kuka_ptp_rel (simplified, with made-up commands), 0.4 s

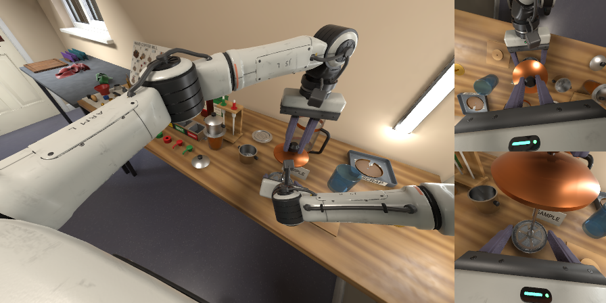R joints 86 11 -121 101 25 -72 -65, 552 -17 23, 76 5 -64, 6 -100 0, 95. L joints 95 -3 -84 50 -90 98 -120, 552 -18 192, 0 0 -100, -13 99 0, 29. Torso joints 374. Base. Camera 145 30 526, 66 27 -70, 37 -93 0

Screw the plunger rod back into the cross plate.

R: GRIP(83.9)
L: PTP_REL {A1 0.01, A2 0.06, A3 -0.03, A4 0.15, A5 0.00, A6 -0.05, A7 -7.23}
L: GRIP(38.8)
